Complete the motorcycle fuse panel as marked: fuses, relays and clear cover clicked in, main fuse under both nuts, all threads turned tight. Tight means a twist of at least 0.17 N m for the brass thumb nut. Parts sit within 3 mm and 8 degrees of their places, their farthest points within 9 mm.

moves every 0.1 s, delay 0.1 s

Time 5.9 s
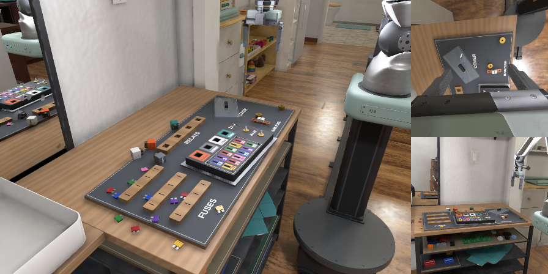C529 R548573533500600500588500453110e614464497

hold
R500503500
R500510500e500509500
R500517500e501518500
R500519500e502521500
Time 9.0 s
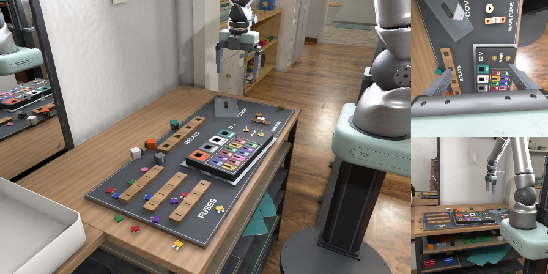C529 R522581485500600500588500453110e588473448

R493502490501489503460
R488503483502486504460
R483505477502484504460
R479506470503483504461
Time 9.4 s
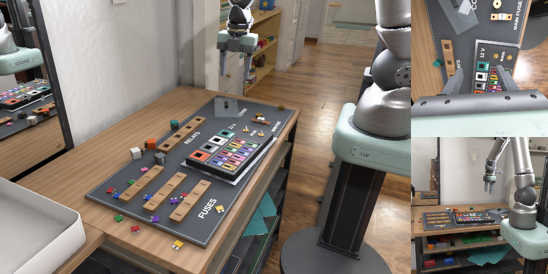C529 R518582479495600502595505469049e588472446

R476507466503483504500
R475507464503484505500
R475507465504484505500
R475507465504483504500
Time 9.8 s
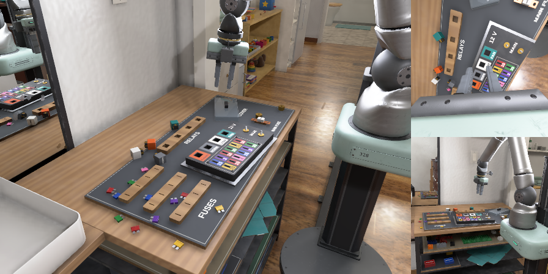C529 R506586462487599505599513498025e585474443

R475507464504484504500
R475506464504484504500
R476506465505484504500
R475507465505484504500
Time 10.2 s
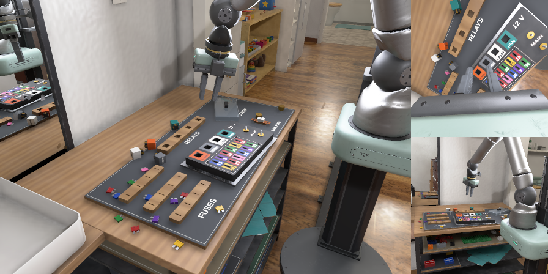C529 R495589446480598508595518524025e578476438

R475507465505484504500
R475507465506484503500
R475507465506484503500
R475509464506484503500
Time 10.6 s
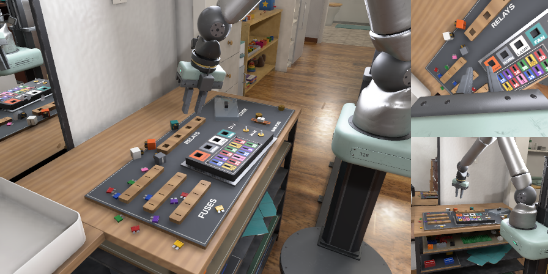C529 R485592433474596510587519545025e571481431

R475510465506484504500
R475513465507485504500
R476517465507485503500
R475524464508485503500
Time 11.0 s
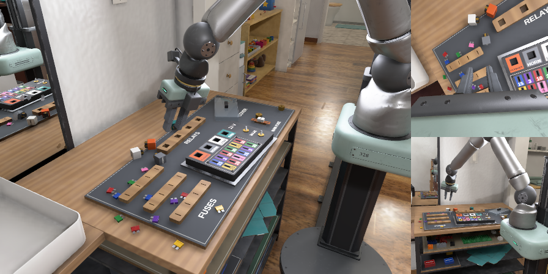C529 R474597417466593513573517567025e562488422

R476529466508485503500
R478534469508485503500
R482536475508485503500
R487534481508485503500
